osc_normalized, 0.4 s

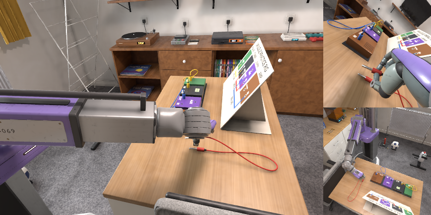R 565 421 65, -4 15 -99, -12 98 16, 0, tips 18 36 104, 19 58 104, 7 32 70, -8 28 64, -17 31 55. Base. Camera 718 -96 550, -40 74 -54, 90 43 -9

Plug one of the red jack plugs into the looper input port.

[-0.095, 0.167, 0.189, 0.225, -0.389, 0.015, 1.00, 0.000, 0.000, -0.001, 0.000, 0.000, 0.002, 0.000, 0.000, 0.000, 0.000, 0.000, 0.000, 0.004, -0.001, 0.006, 0.000, 0.000, 0.000]
